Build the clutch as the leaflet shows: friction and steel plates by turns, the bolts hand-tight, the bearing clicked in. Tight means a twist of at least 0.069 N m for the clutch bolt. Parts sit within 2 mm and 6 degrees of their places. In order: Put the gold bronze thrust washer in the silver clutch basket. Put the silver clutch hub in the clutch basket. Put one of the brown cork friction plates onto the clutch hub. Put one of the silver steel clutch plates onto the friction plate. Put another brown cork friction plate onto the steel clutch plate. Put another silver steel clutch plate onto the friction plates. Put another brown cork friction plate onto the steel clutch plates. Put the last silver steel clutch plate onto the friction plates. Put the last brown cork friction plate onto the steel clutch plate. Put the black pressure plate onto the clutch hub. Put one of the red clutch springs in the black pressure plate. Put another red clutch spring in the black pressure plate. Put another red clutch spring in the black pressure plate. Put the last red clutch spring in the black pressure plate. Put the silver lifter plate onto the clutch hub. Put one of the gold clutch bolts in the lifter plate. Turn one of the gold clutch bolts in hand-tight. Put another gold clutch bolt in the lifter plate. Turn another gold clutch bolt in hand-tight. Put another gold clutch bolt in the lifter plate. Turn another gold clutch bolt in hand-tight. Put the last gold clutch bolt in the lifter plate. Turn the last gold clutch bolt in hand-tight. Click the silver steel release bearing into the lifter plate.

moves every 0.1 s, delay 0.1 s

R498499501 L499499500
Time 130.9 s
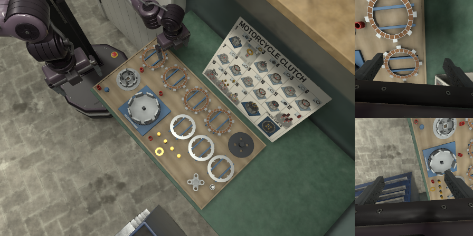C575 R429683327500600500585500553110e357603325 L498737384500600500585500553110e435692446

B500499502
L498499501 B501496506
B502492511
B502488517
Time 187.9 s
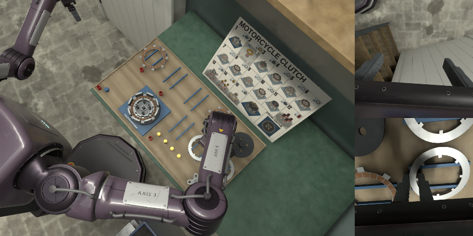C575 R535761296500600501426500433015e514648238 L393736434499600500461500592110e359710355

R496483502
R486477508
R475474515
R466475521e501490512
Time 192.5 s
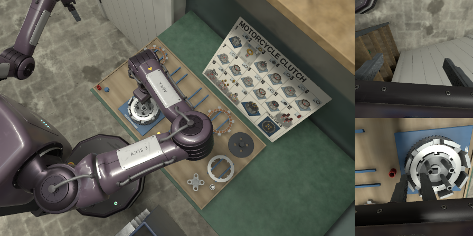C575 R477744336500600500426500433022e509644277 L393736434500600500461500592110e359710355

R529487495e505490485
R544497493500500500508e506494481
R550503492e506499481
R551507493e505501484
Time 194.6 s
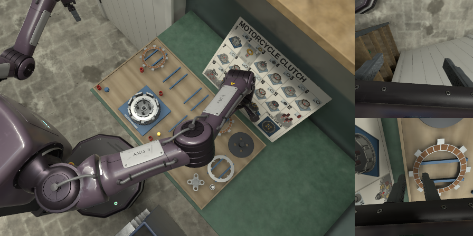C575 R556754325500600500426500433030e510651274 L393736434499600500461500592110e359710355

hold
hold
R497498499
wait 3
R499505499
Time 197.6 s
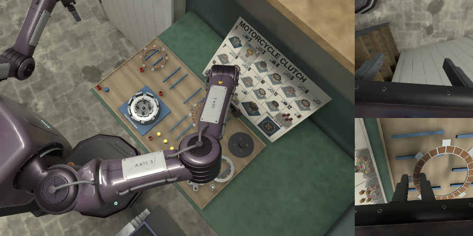C575 R536747328501600500426500433020e513645265 L393736433500600500461500592110e359710355

R447486507e499495503
R446487507e498494508
R445489507e497496512
R445491507e497498514
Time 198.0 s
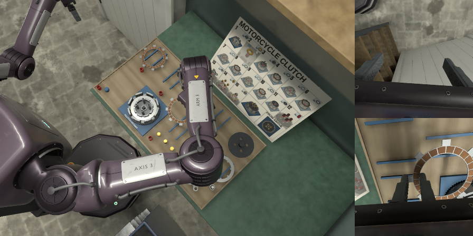C575 R510741332500600500426500433020e513642265 L393736434499600500461500592110e359710355

R446492507e495501519
R447494507e494501522
R453498505e494502521
R461502504e493504521
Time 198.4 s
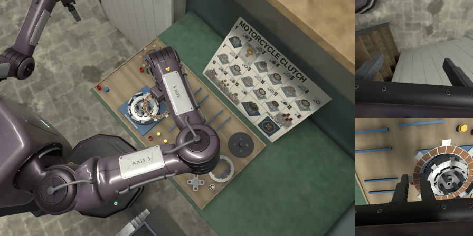C575 R487738336500600500426500433020e511642273 L393736434500600500461500592110e359710355

R474505503e495505515
R486507501e497505509
hold
R499500499
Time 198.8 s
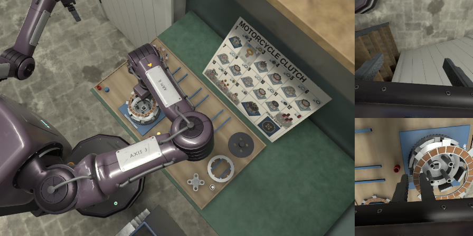C575 R477740337500600500426500433020e509644277 L393736434500600500461500592110e359711356

hold
hold
hold
hold
R501500499
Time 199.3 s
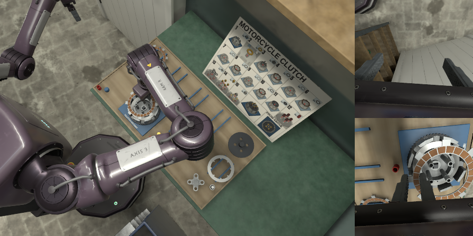C575 R477740337500600500426500433020e509644277 L393736434500600500461500592110e359711356

hold
hold
hold
R500507499500499500500
R501514500
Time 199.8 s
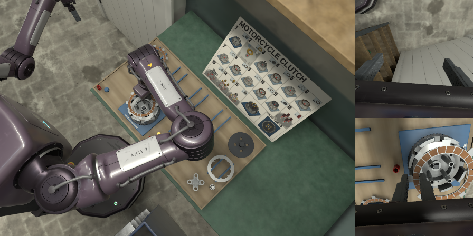C575 R477741337500600500426500433020e509644277 L393736434500600500461500592110e359711356

R501515500501499500500
R500513499
R500511498
R499508499
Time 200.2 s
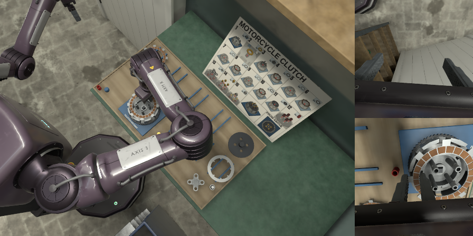C575 R478748337500600500427500431020e509648278 L393736434500600500461500592110e359711356

R499505499
R499504498500500500515
R500503498500500500507
hold
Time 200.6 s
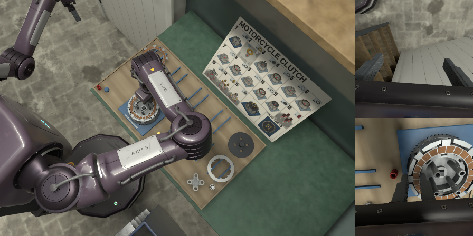C575 R478750338500600501427500431020e509649278 L393736434500600500461500592110e359711356

hold
hold
hold
hold
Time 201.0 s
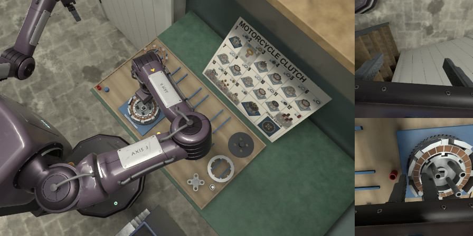C575 R478750337500600500427500431027e509649278 L393736434500600500461500592110e359711356

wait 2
R500490498
R503483496
R515484487
R527489477e509490473
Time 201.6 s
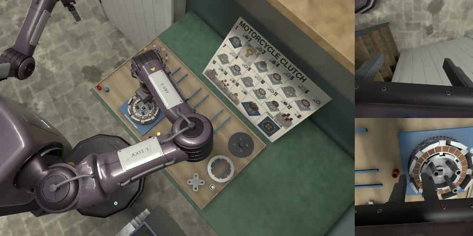C575 R479746336500600501427500431027e509647277 L393736434500600500461500592110e359711356

R536494470e510492465
R539499467e509497461
R540502466e506500462
R539503467e504498463
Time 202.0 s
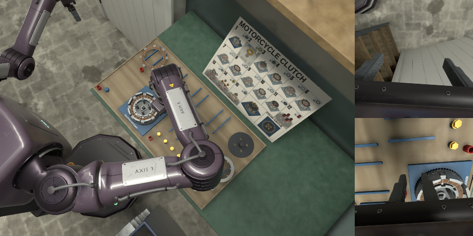C575 R497744321500600500427500431027e514644256 L393736433500600500461500592110e359710355

R539504468500501500500
R539505468
R539505467
R539505468
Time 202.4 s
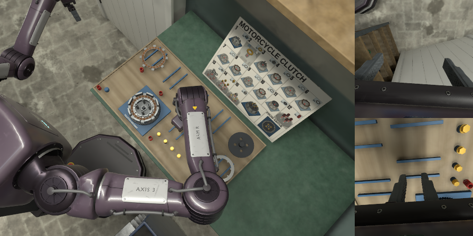C575 R513746309499600500427500432027e515644244 L393736434500600500461500592110e359710355

R539506468
R538507468
R538507468e496499486
R538507468499501499500
